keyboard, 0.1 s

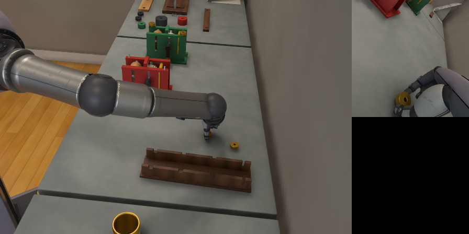R 126 700 775, 0 100 0, 25 0 97, 12, tips 13 21 105, 13 54 106, 5 37 61, -8 34 54. Base. Camera 1515, 2 64 77, 100 -4 0

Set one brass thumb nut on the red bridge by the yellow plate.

> r7 x12 thumb 0 1 -1 index 0 -2 -1 middle 0 0 -1
